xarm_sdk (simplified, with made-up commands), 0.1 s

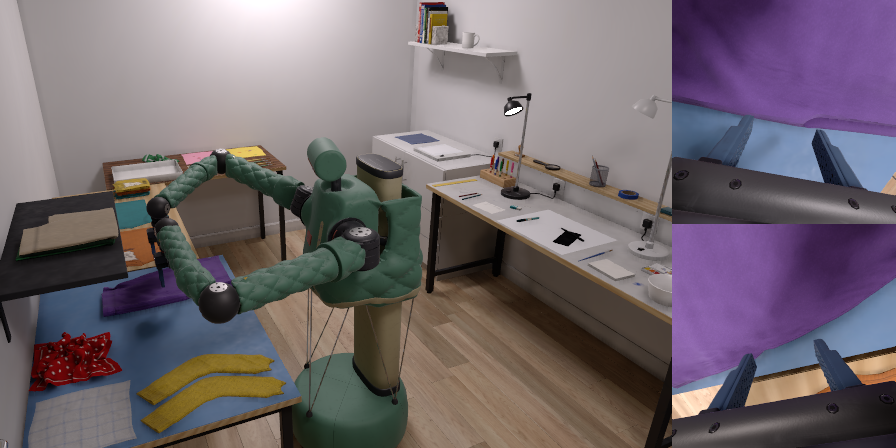R 671 -353 79, 0 1 -100, 100 -4 0, 68. L 673 -115 81, 0 0 -100, -100 -1 0, 69. Base. Camera 843 1719 1065, -38 -84 -40, -91 41 0
right.set_servo_cartesian([671.4, -352.8, 79.4, -179.8, -0.3, 87.9])
right.set_gripper_position(526)
left.set_servo_cartesian([673.0, -114.8, 80.7, -179.9, 0.1, -89.5])
left.set_gripper_position(536)
base.move(0.0, 0.0, 0.0)

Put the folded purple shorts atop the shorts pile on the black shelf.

right.set_servo_cartesian([670.8, -348.5, 45.8, -180.0, -0.2, 89.5])
right.set_gripper_position(539)
left.set_servo_cartesian([672.3, -118.3, 47.4, -179.8, 0.1, -90.1])
